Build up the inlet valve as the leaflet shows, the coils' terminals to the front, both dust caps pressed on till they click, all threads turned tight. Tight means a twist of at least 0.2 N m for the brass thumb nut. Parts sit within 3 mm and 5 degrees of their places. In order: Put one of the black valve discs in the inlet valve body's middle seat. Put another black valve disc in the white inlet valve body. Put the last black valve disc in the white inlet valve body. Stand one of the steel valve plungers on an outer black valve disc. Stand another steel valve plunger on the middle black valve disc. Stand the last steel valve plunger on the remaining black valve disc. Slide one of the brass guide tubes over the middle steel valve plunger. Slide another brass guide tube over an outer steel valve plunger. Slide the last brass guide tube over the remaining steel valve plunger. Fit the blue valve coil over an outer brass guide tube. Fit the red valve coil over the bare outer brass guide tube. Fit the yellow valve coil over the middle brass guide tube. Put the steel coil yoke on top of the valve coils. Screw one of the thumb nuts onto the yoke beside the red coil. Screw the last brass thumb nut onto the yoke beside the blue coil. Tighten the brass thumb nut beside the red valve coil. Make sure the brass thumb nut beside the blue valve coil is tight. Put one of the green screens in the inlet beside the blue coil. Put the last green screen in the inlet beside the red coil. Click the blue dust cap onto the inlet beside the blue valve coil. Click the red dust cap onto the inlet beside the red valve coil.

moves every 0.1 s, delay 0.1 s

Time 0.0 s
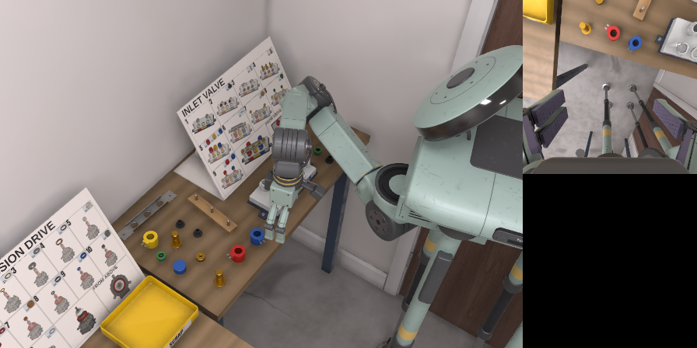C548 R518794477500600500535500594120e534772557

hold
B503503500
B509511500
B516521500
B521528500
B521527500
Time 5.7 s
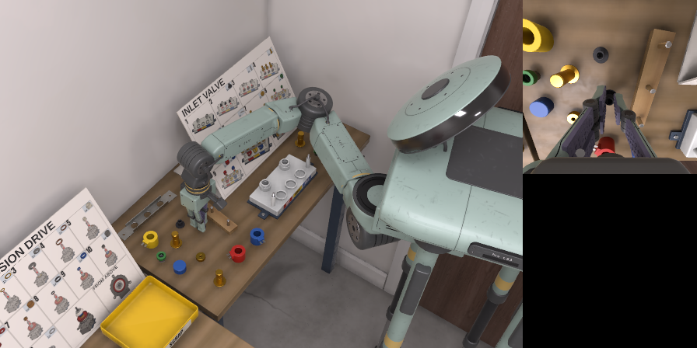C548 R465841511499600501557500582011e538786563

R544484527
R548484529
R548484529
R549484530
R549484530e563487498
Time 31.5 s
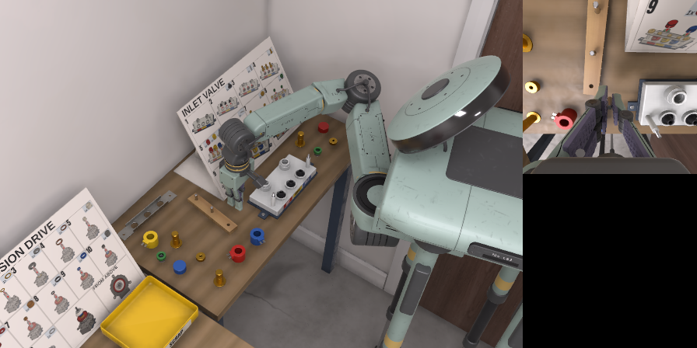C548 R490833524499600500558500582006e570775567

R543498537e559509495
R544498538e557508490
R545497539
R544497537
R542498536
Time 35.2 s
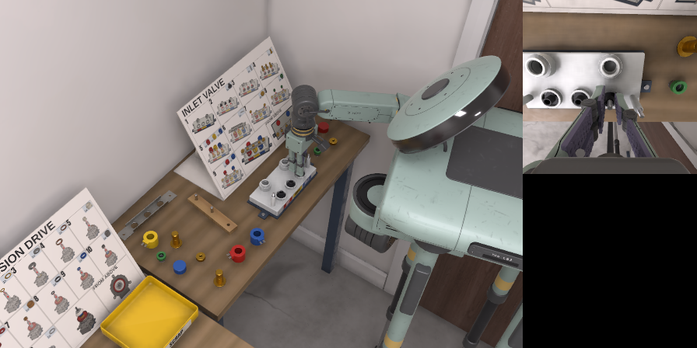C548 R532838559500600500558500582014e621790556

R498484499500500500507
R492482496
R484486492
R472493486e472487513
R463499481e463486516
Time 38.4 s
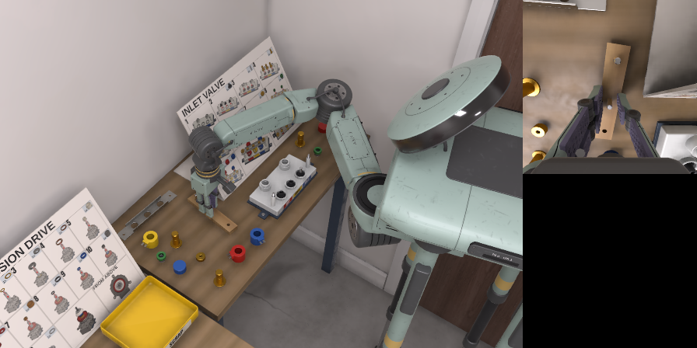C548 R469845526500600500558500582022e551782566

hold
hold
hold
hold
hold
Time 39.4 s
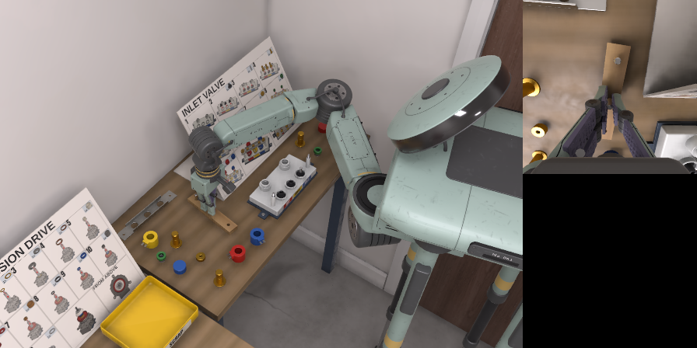C548 R469845526500600500558500582006e551782566

R507479503
R516480506
R529485512
R539489516
R546492518
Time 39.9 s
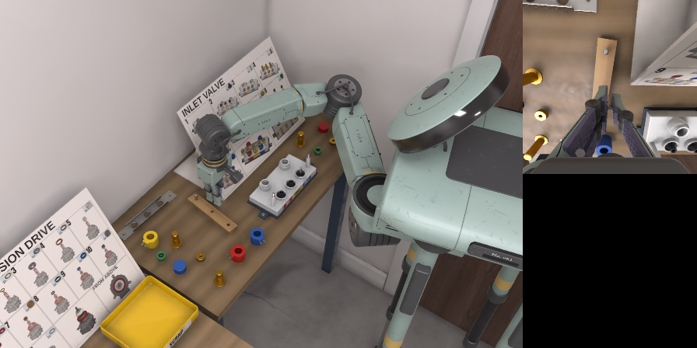C548 R476836529500600500558500582006e558778567

R548492519
R550492520e556498497
R550491520
R550491520
R550492521
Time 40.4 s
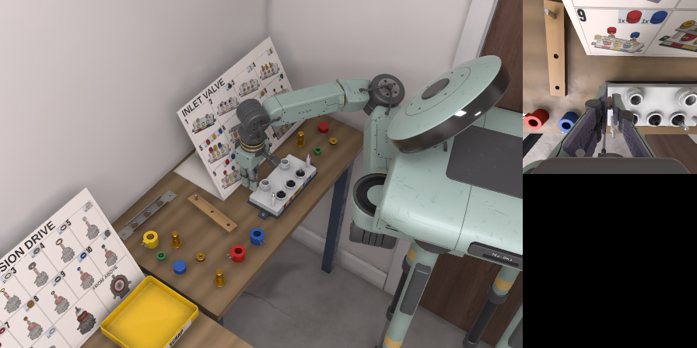C548 R500831539499600500557500582006e587778567

R546493519
R540495516
R530503512
R519511508
R509513504
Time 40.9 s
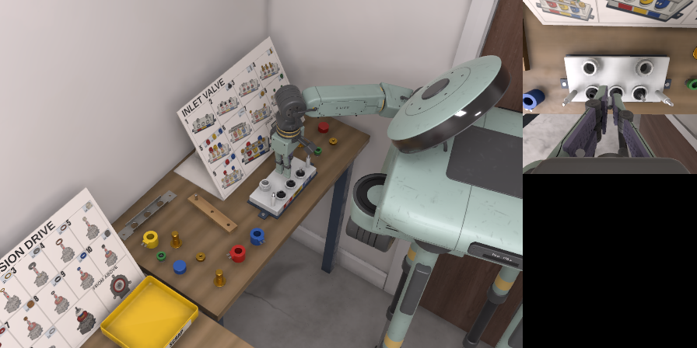C548 R522829548499600500558501582006e611783560

R503510502
R500506500
R500503500
R500502500
hold
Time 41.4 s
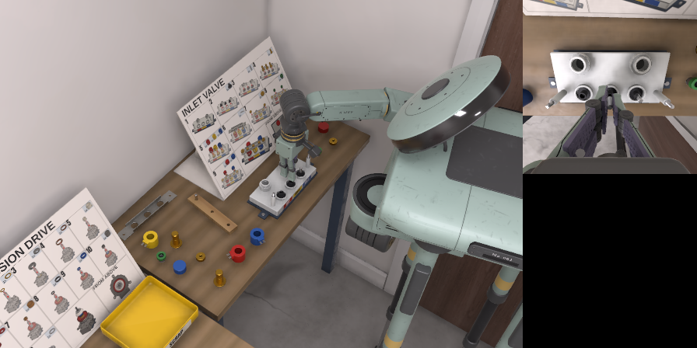C548 R525833549500600500557500582006e613785559

hold
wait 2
R500502500
R500504500
R500505500
R500505500
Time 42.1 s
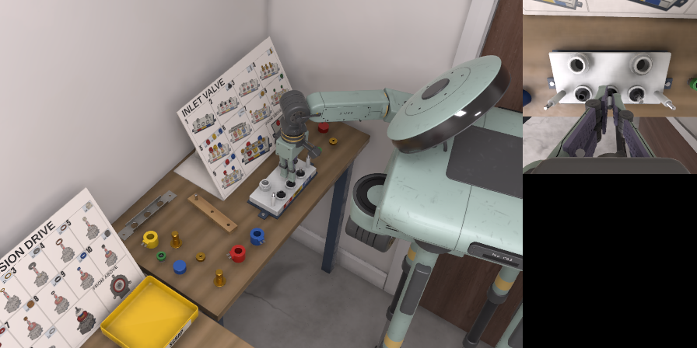C548 R525834549500600500558500582006e614786559

R500505500
R500504500
R500504500
R500505500
R500506500
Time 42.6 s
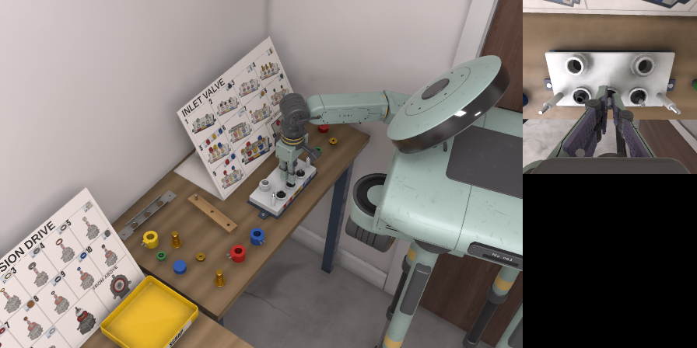C548 R525837549500600500558500582006e614787560

hold
R500502499
hold
R500500500
hold
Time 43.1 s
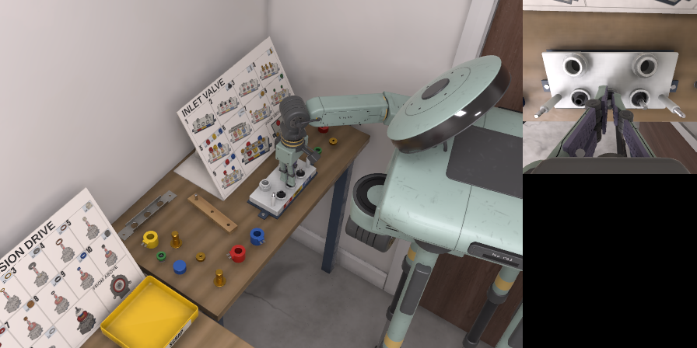C548 R525838549500600500557500582006e614788560

R500500500500500500510
R500500500500500500508
hold
hold
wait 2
R499491500
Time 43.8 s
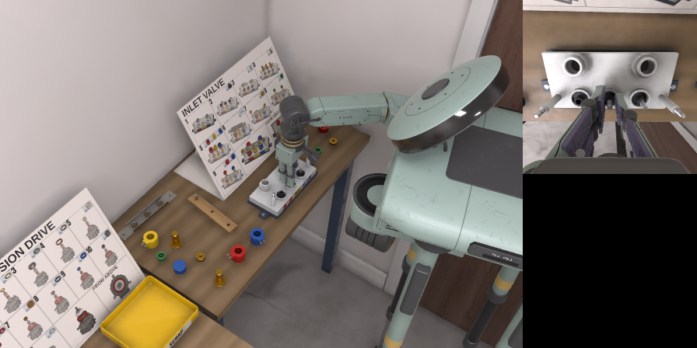C548 R525838549500600500558500582014e614788560

R497483499500500500507
R489482496501500500500
R480487493
R466493490501500499500
R455497486e449482514
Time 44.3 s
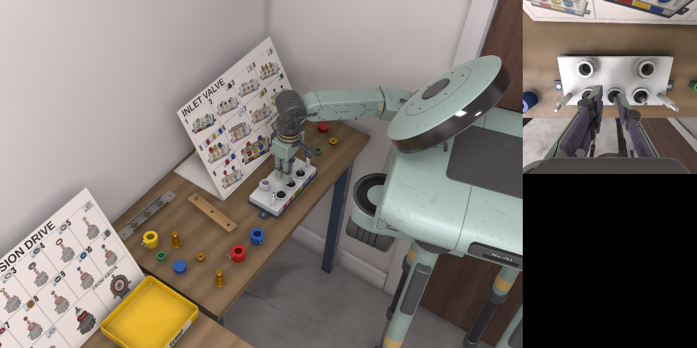C548 R520832547500600501557499582021e609784561

R449500484501500499500e441484513
R447500483e439487509
R446499482501500500500
R447499483502500500500
R446499483502500500500
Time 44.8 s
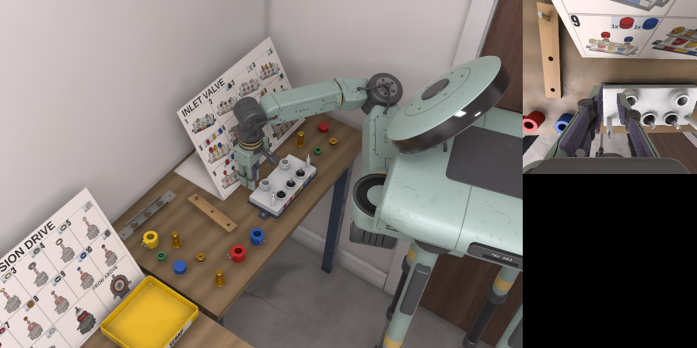C548 R495831539502600502557497582022e579776567

R447500484
R448500488501500500500
R451500495502500500500
R458502506
R466505514
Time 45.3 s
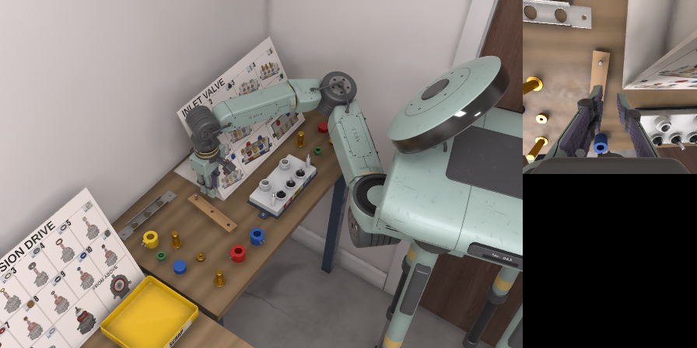C548 R468831532504600505557494582022e549774563

R477512515
R488517510501500500500
R495515506
R498508502
hold
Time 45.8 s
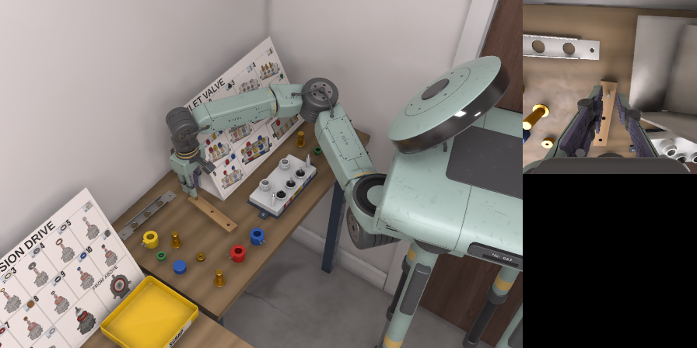C548 R457836537505600506557492582021e540778562

R500501500
hold
hold
R501506500
R501512500
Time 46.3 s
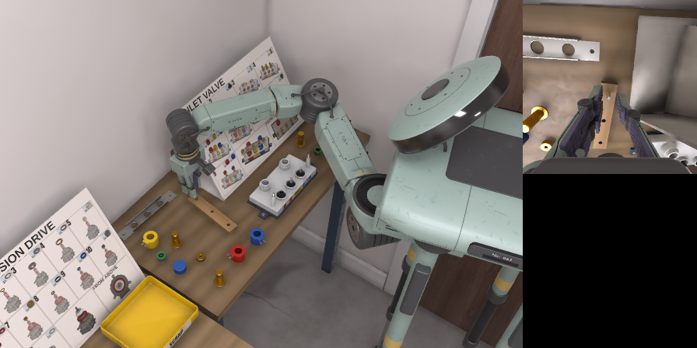C548 R457837538504600506557493582021e541778562

R500517500
R500517500
R500513499
R500506500
hold
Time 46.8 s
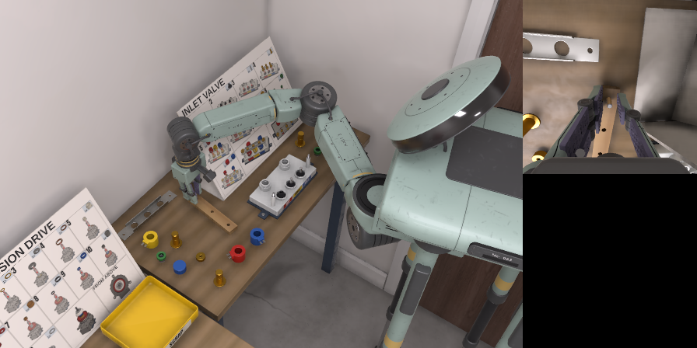C548 R457844537504600506557493582021e540781563

hold
R500500500500500501478
hold
hold
hold
hold
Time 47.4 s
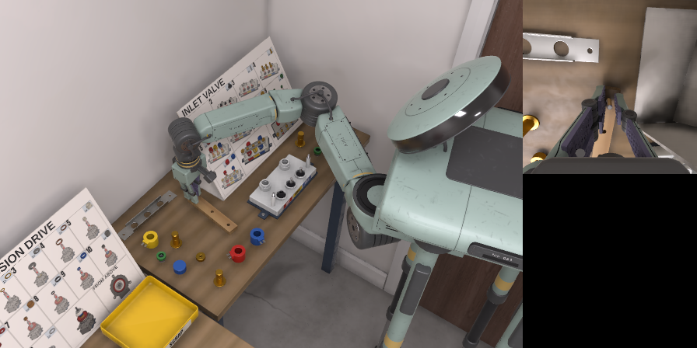C548 R457845538503600506557493582010e541782563

hold
hold
hold
hold
hold
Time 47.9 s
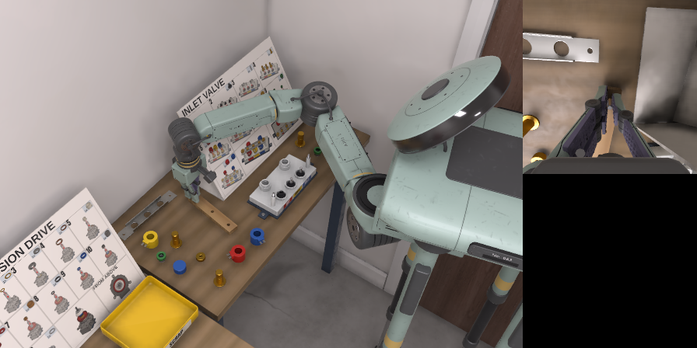C548 R457845537503600506557493582006e541782563

R500491500
R501480500
R504467499
R510461499
R521465498499500500500
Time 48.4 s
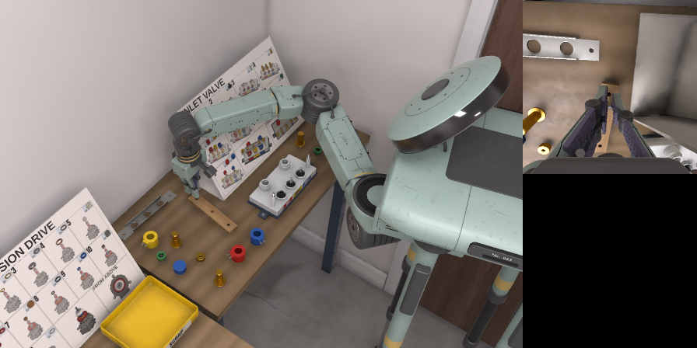C548 R458837537503600506557493582006e542778562

R533476497
R546488497498500500500
R553497497498500500500
R558501499498500500500
R558502501498500500500
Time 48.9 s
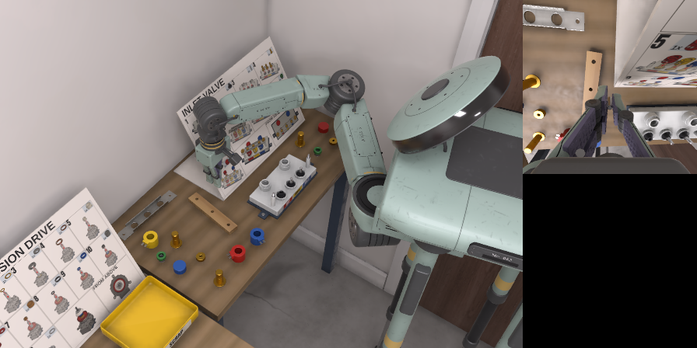C548 R476826536502600505557495582006e560773565

R559502504497500500500e560506501
R559502505
R555502505498500500500
R549504505498500500500
R538509504
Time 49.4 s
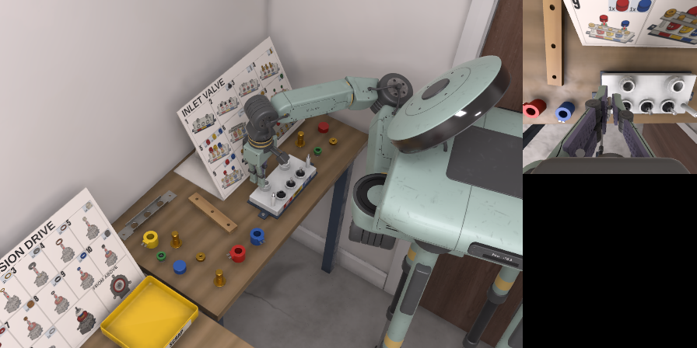C548 R506827538500600502557499582006e591776565

R525515503
R511515501
R504512500
R500507500
hold
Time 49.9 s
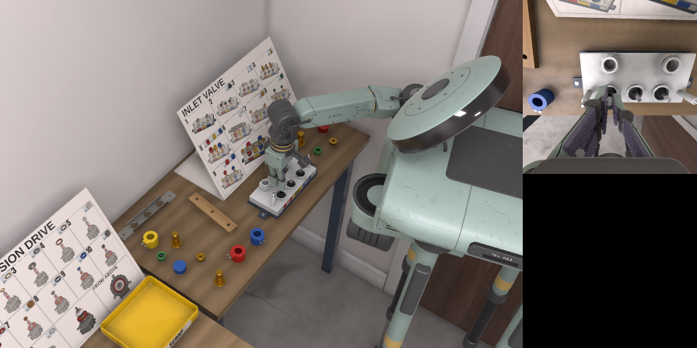C548 R517832539500600500557500582006e604782563

R500501500
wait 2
R500501500
R500502500
R500503499499500501500
R501504499
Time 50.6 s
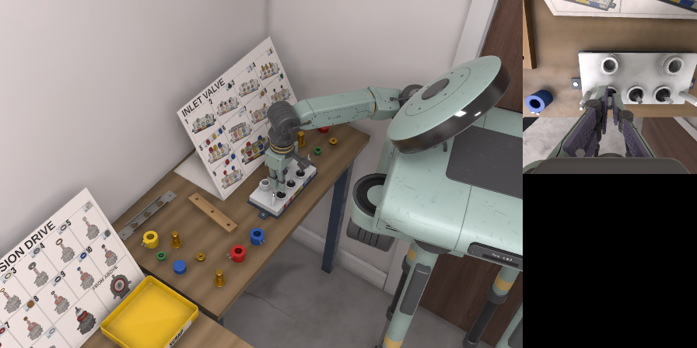C548 R517834539500600500557500582006e604783563

R501505500500500500500
R500505501
R499505500
R500505500
R500505500
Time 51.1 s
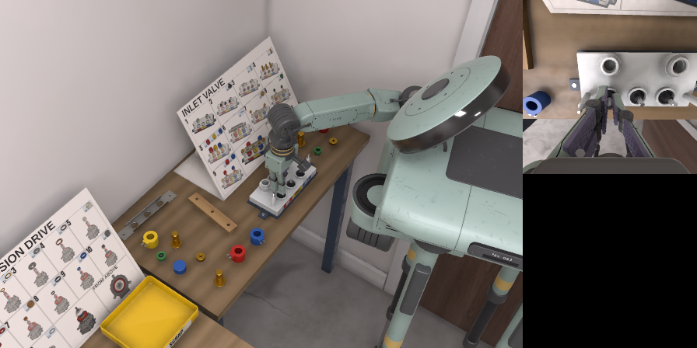C548 R518836539500600500557500582006e604785563

R500505500
R500504500
hold
hold
R500500500500500500510
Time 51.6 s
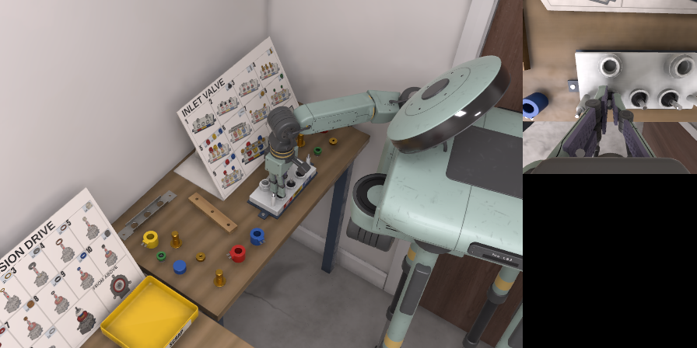C548 R518838539500600500557500582006e604786563

R500500500500500500508
hold
hold
hold
hold
R500491500
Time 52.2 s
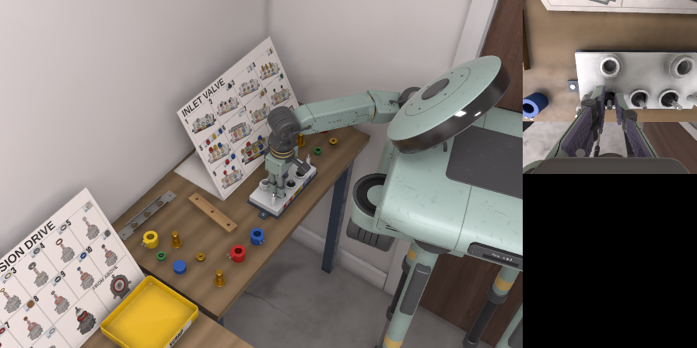C548 R518838539500600500557500582015e604786563

R499480499
R494467497e492479498
R487461493500500500518
R476466487
R466479481
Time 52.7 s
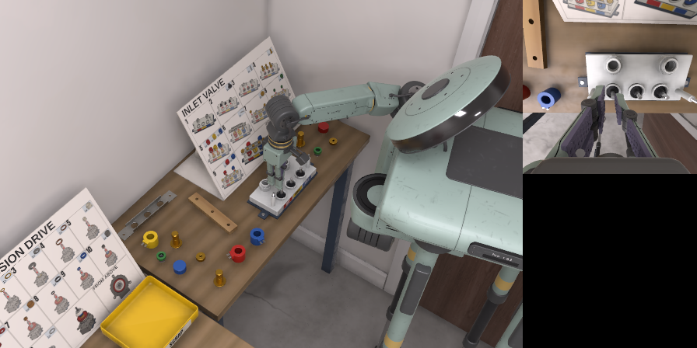C548 R515826537499600500557500582015e601778563

R456493476
R452504474
R449510473
R448512472
R450513473e442494494
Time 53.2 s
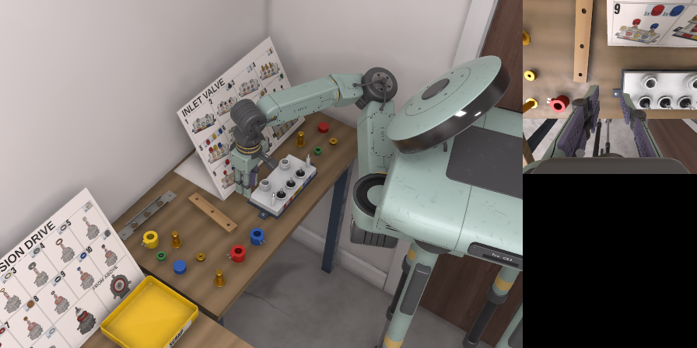C548 R493823525500600500557500582033e574770565

R449513472e441499491
R449513473e440515492
R449513473e441520489
R449513472
R451513473
